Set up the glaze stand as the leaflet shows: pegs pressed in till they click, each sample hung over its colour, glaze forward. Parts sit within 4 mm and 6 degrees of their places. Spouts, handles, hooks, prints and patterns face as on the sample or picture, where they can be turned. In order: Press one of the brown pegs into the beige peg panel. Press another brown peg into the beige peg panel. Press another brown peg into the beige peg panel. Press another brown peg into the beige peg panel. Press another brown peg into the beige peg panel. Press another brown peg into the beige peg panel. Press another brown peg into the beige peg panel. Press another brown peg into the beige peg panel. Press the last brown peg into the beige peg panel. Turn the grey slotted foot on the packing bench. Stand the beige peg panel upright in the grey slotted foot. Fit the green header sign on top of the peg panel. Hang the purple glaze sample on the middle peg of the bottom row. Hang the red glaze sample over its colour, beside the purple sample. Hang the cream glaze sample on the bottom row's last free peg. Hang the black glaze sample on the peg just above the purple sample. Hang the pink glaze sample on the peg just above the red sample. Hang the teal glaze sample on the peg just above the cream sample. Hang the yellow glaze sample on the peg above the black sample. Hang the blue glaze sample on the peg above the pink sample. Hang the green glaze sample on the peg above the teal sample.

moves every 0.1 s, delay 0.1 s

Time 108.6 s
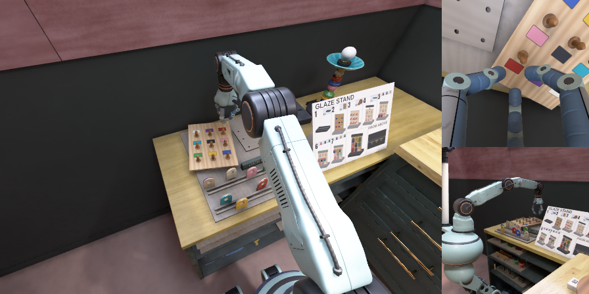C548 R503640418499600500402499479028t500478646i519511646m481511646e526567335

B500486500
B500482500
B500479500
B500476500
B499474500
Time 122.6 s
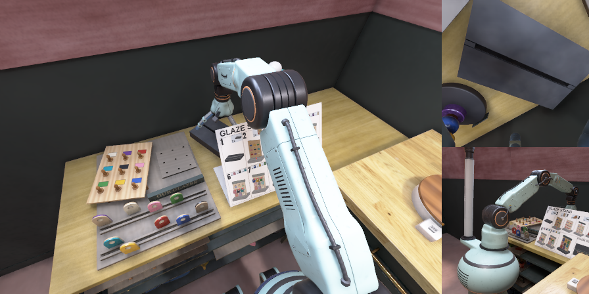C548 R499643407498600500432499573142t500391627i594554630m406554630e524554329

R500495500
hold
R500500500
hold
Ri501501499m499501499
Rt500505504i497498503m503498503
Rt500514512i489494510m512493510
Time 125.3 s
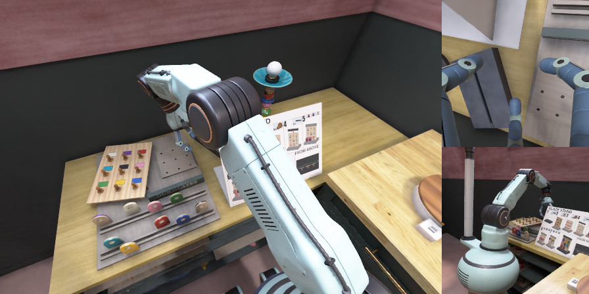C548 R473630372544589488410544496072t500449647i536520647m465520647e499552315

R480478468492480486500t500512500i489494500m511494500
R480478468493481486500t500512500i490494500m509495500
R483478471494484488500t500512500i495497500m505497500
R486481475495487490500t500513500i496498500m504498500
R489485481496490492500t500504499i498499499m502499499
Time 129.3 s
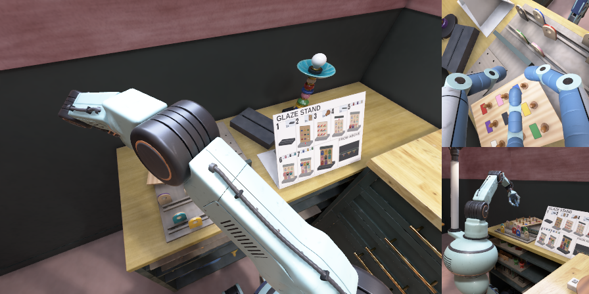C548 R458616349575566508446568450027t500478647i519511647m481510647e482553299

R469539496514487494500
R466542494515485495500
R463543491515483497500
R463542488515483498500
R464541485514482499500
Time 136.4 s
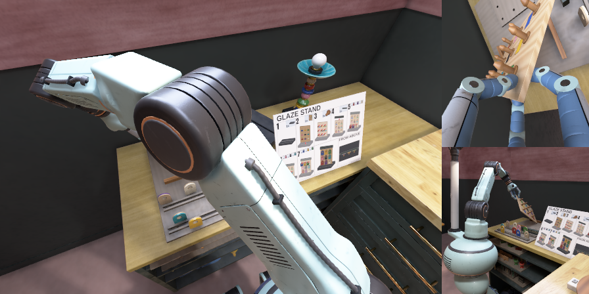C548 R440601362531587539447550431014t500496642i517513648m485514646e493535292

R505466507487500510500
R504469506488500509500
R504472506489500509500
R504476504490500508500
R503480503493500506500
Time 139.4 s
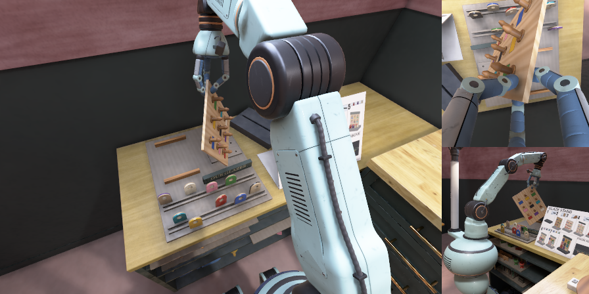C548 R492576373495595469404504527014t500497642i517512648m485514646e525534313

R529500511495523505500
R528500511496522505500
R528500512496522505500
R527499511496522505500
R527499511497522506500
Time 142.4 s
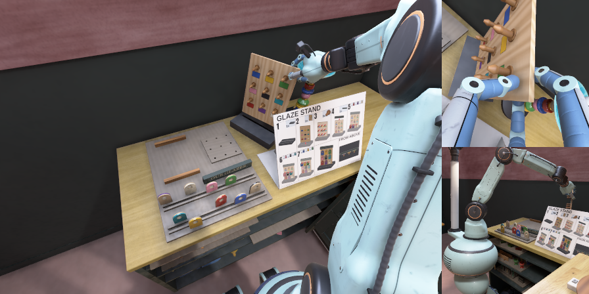C548 R563587417463560570582486555013t500498641i516512649m485514646e557519297

hold
hold
R499501501
R498503501501501501500
R497506501502502501500
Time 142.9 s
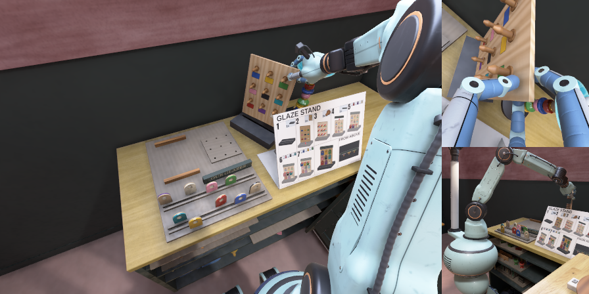C548 R563588417462560571582486555013t500498641i516512649m485514646e557519298

R497507500502502501500
R497509501503502500500
R496510502503502500500
R495510502502502501500
R496509501502502501500
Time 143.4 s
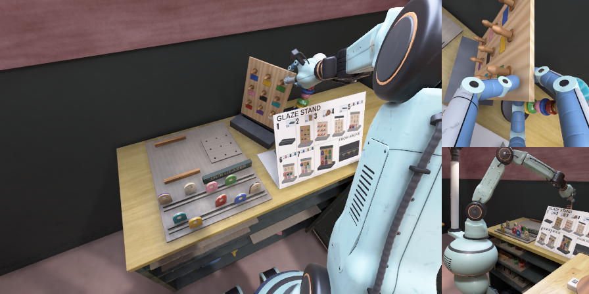C548 R561592418465557574584485552013t500498641i516512649m485514646e556519298

R497508501502502501500
R497506500502501500500
R498504500502501500500
R499502500
R499501500
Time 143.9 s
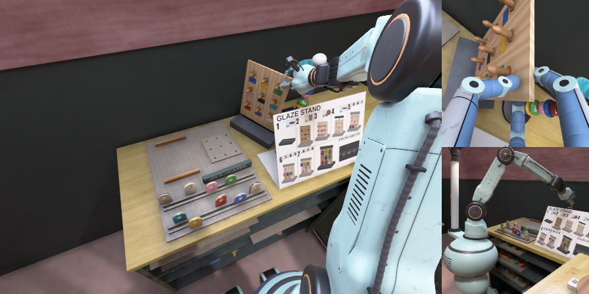C548 R560597418467555577586483549013t500498641i516512649m485514646e555520299

hold
R500499500
hold
hold
hold
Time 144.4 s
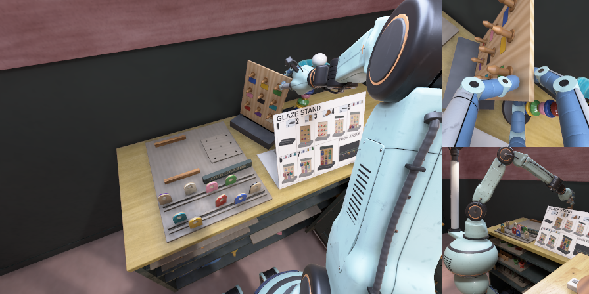C548 R560597418467555577586483549013t500498641i516512649m485514646e555520299

R501501498502501501500
R501502497503502502500
R502502497502501502500
R502502498
R502503499
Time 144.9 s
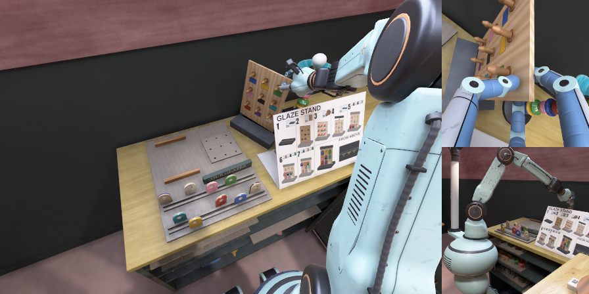C548 R560598418468553578587483547013t500498641i516512649m485514646e555520299

R501503499
R502502498
R502502497
R503503497
R503503497
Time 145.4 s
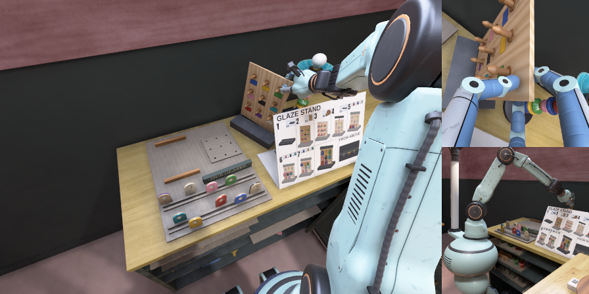C548 R561600417468553578587484547013t500498641i516512649m485514646e556520299

hold
hold
hold
R502500498
R503501497500500500500
R501501499499500499500
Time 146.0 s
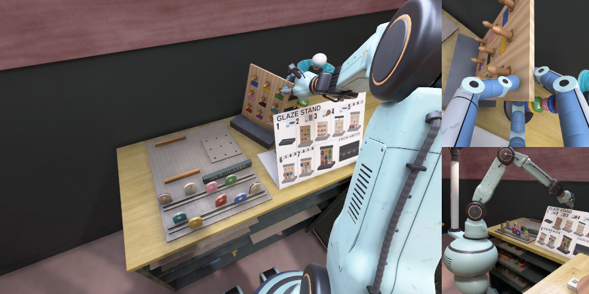C548 R562601416468553578587484547013t500498641i516512649m485514646e556520299

R498500502498500499500
R496501504498500498500
R495502504499500498500
R496504503499500499500
R497506502
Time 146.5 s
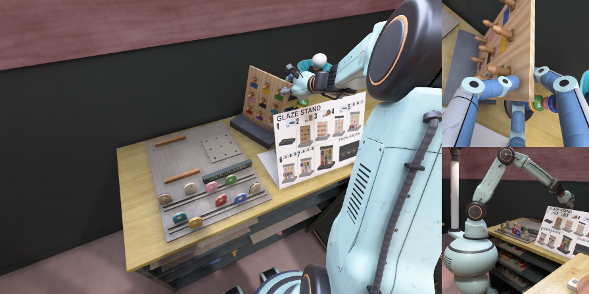C548 R561602417469557577586482547013t500498641i516512649m485514646e556520300

R498507501
R499507501
R499505501
R499504501
R499503500
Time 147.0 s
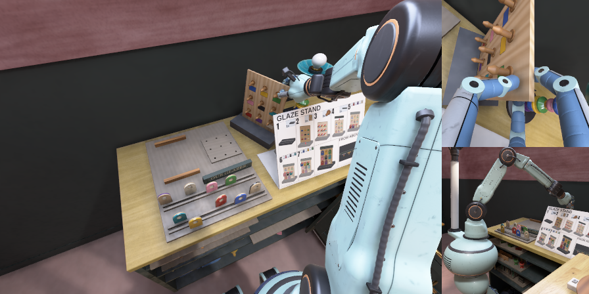C548 R560606418470558576586482548013t500498641i516512649m485514646e556522302

R500502500
R500502500
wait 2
Rt500494500i510506500m491505499
Rt500490500i508505499m493504498
Rt500489499i508504498m492503498
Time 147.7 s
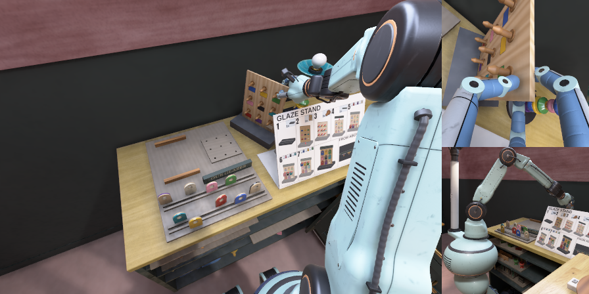C548 R560606418470557576586482548015t500497640i517513649m485515645e556522302

Rt500492500i510505499m490505499
R500501500t500498504i506502500m491502502
Rt500501505i504500500m494500502
Rt500501505m497497502
hold
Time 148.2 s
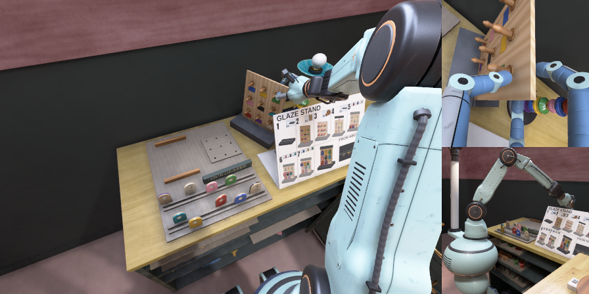C548 R560607418470557576586482548039t500487644i529518647m471520645e556522303

Rm500498501
Rt500499501
hold
hold
hold
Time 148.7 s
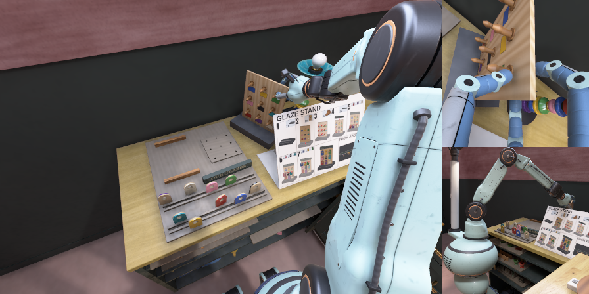C548 R560607418470557576586482548038t500487646i529517647m471517647e556522303

hold
R502496498t500484500i497498500m503498500
R505491495
R508487493m503498500
R510483491
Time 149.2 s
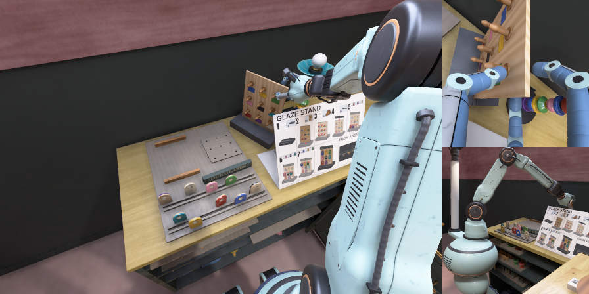C548 R561605417470557576586482548043t500475647i527516647m473516647e556521301

R511480489
R510479488499499499500
R499485489498495498500
R485494490497491496500
R467506490496485494500
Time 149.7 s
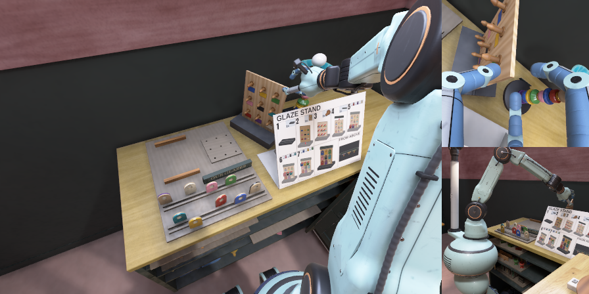C548 R564596411468558575584482550044t500470647i526515647m474515647e556517295

R454514489495480492500
R450518487494478492500
R451519485494477491500
R455520483494477491500
R457521481494478491500
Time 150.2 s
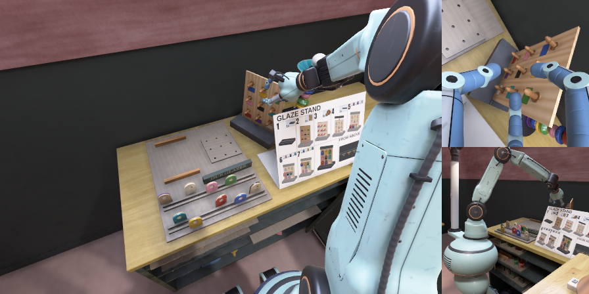C548 R541603404454570555558477578044t500470647i526515647m474515647e551517296

R461523480494478491500
R464525479494478491500
R467529478494478491500
R470534477494478491500
R475538474494478492500
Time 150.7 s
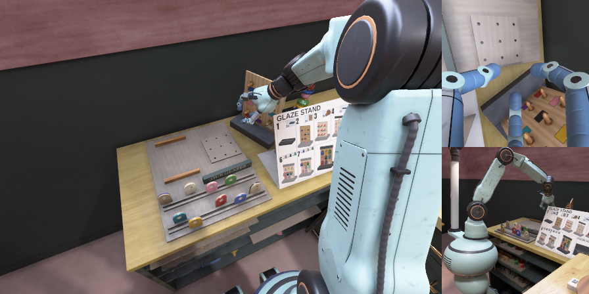C548 R520617392451583527517479596044t500470647i526515647m474515647e545520301

R479540470493478493500
R483540466492478494500
R487540464491478494500
R490536465492480495500
R492531472493484497500
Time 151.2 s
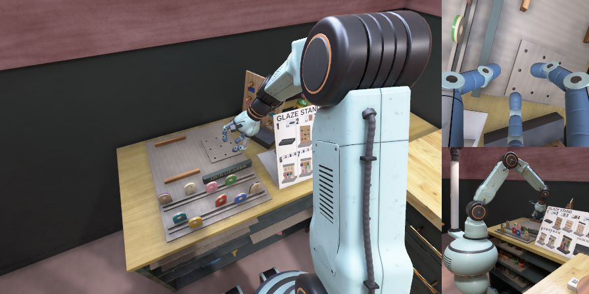C548 R510638374458591496475493596044t500470647i526515647m474515647e540527309

R496526483496491499500
R499521493498496499500
R500512498
R500504500
hold
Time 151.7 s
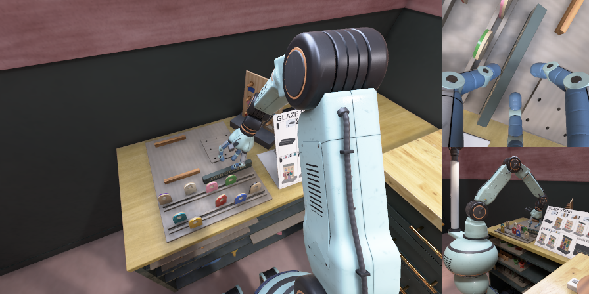C548 R508651365463591483459500591044t500470647i526515647m474515647e537532315

hold
R500509501
R500517501
R500519501
R500517501
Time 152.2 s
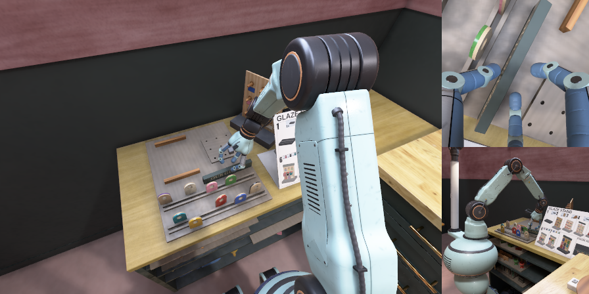C548 R508656365463591483459500591044t500470647i526515647m474515647e537535317

R500514500
R500511500
R500507500
R500505500
hold
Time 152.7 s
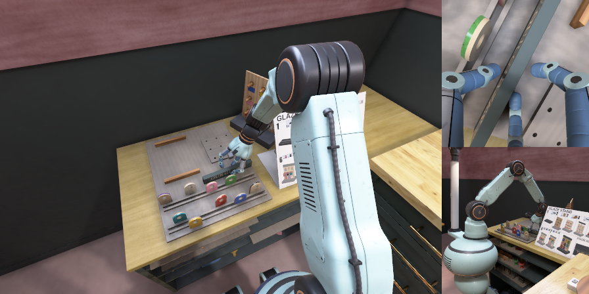C548 R508662366463591483459500591044t500470647i526515647m474515647e536539321

hold
hold
Rt500506502i496497501m505497501
hold
Rt500506502i495497501
Rt500508500i494497500m506497500
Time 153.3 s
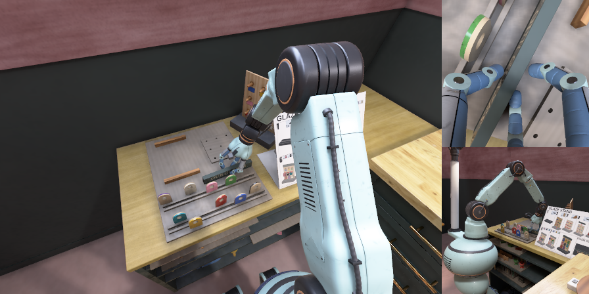C548 R508662366463591483459500591036t500475648i523513648m478513648e536539321

Rt500510499i493496499m506496500
Rt500511498i493496498m506496499
Rt500512497i492495498m507495499
Rt500513496m508494498
Rt500513496m507494498
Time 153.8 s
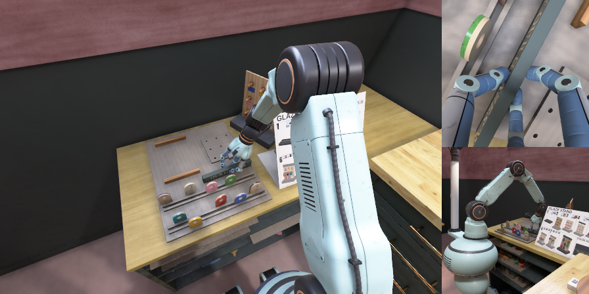C548 R508662366463591483459500591025t500483649i518512648m482512649e536539321

hold
Ri494493497m506493497
Rt500511495
hold
R500497500
R499493500
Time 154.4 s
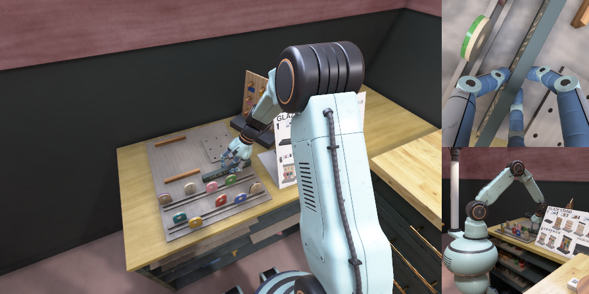C548 R508662366463591483459500591024t500484649i518513649m482513649e536539321

R495488498
R491484496
R488479495
R487473496
R491464502500504501500
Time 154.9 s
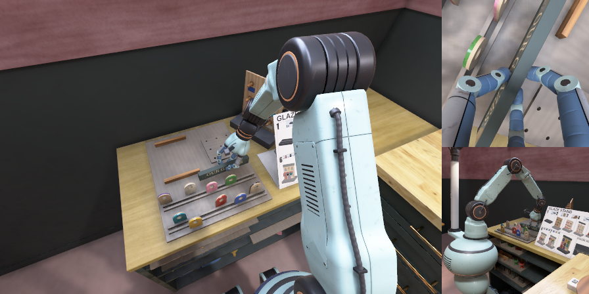C548 R503654364463591483459500591024t500484649i518513649m482513649e535534316

R499458511500509501500
R513457523499513501500
R524460533499517501500
R529463538499519501500
R530463539499520501500
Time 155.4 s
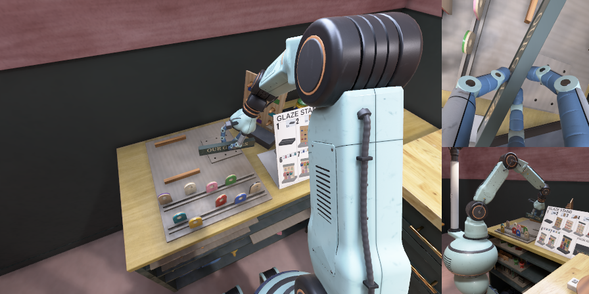C548 R508632375459591492481500598024t500484649i518513649m482513649e539527309

R529463540500520501500
R528464540500519501500
R528464540500519501500
R528463540500519501500
R528463539501519500500
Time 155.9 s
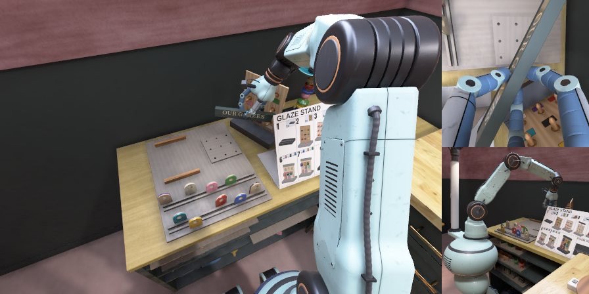C548 R524611397456590506517502598024t500484649i518513649m482513649e546528311

R528464539501519500500
R529463539501520501500
R530463539501521501500
R530465536501520501500
R529469533501519501500
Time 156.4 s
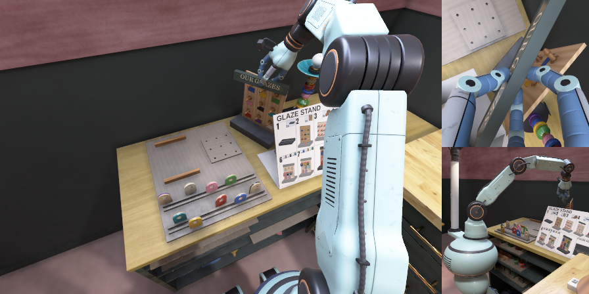C548 R540591419461589522552502586024t500484649i518513649m482513649e552535318

R524481526501516501500
R516496518501511501500
R508507509
R502512503
R500508500
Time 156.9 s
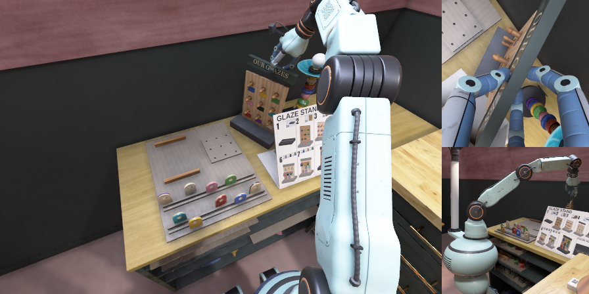C548 R549587429465589530568503573024t500484649i518513649m482513649e558545326

R500503500
R500500500
hold
hold
R498503499501501499500
R497506498502501499500
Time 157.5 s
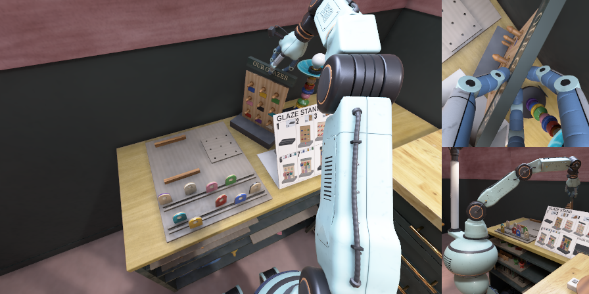C548 R549589429465589530568502573024t500484649i518513649m482513649e558545326

R498506498502501499500
R499506499
R500505501
R499505501
R497504502
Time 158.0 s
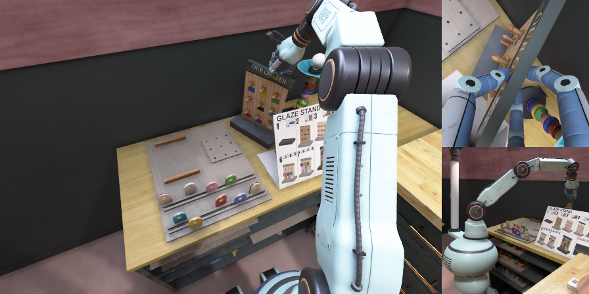C548 R549592429466588533569500572024t500484649i518513649m482513649e556541323

R496502503499500499500
R496502504498500498500
R496502504498500497500
R497503503497500497500
R499503501497500498500
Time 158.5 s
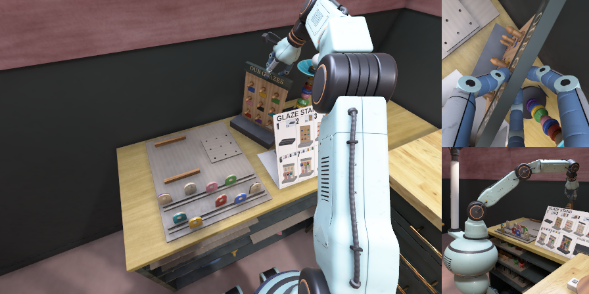C548 R547593430469590530569499573024t500484649i518513649m482513649e555544326

R500504500
R500503499
R501503499
R501503499
hold
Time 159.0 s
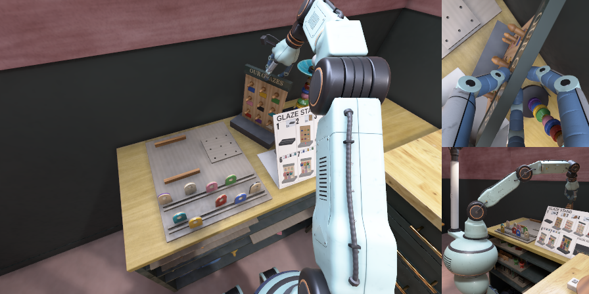C548 R547595430470591528569500573024t500484649i518513649m482513649e555547327

hold
Rt500495499i506504500m494504500
R500502500t500494499i505503500m495503500
Rt500494498i505503499m495502499
Rt500494498i506503499m494503499
Rt500493499i506502499m494502499
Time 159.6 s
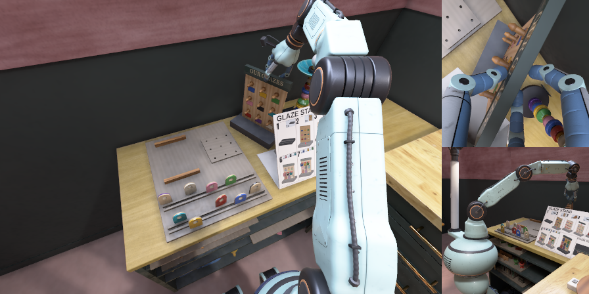C548 R547596430470591528569500573034t500479648i522516649m478515649e555546327

Rt500491500i506502499m494502499
Rt500492500i507502499m494502499
Ri507502499m494502499
Rt500498500i507503500m493503500
Rm494502500
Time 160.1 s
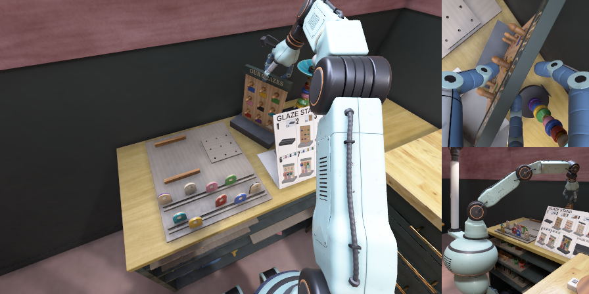C548 R547596430470591528569500573053t500468647i531518647m470518647e555546327

hold
Rt500501500
R500499500
R500495500
R500490500
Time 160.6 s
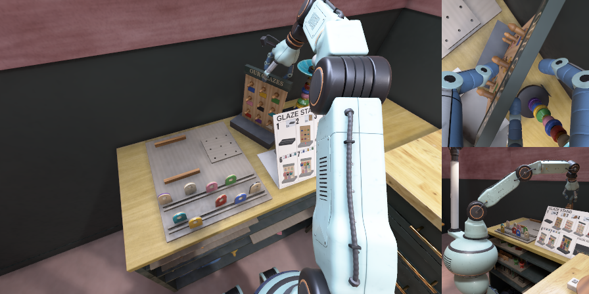C548 R547596430470591528569500573060t500468647i535521647m464520647e555546327

R500485500
R500481500
R500478500
R500478500
R500486500
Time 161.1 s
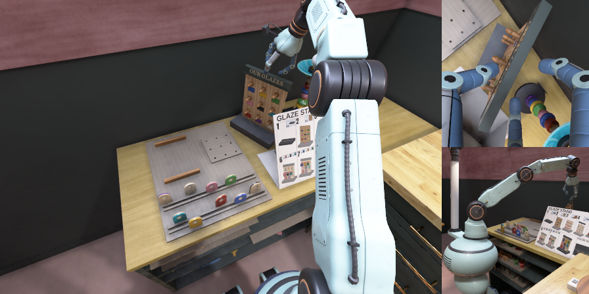C548 R547586430470591528569500573060t500468647i536521647m464520647e556548328

R500495500
hold
hold
Rt500508501
hold
Rt500509500
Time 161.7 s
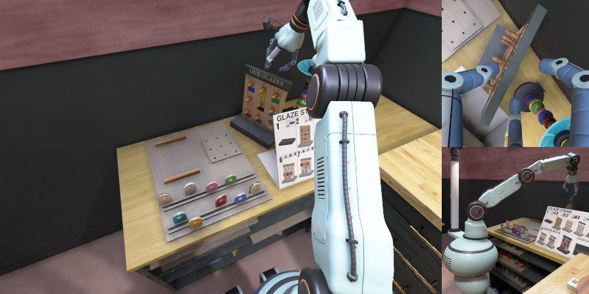C548 R547583430470591528569500573059t500470647i536521647m464520647e556551330

Rt500509499
hold
hold
hold
hold
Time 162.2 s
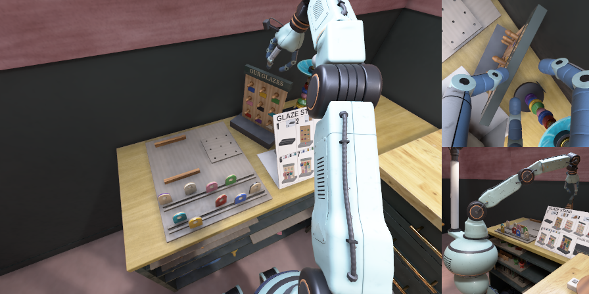C548 R547583430470591528569500573050t500483647i536521647m464520647e556551330

hold
R495501495498502503500
R488502488496505507500
R479503480495508511500
R471505474494510514500
R462507469494513516500
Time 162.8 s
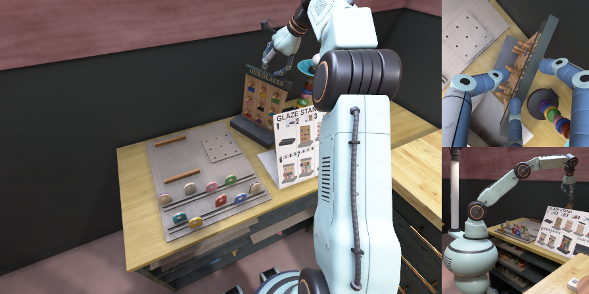C548 R540585424461589526574513566050t500483647i536521647m464520647e554542324

R455510468494515518500
R449513467495516518500
R448516470496516516500
R445518474498518515500
R444519478499519513500
